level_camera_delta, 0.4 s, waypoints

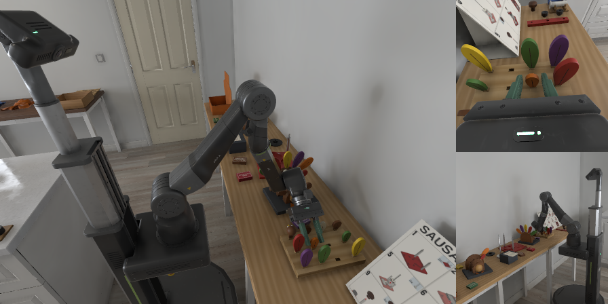R 259 680 482, 15 56 -81, -98 0 -18, 39. Base. Camera 744, -3 53 84, 100 5 0

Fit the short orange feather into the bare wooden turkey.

R499500500500500500461 B500500500
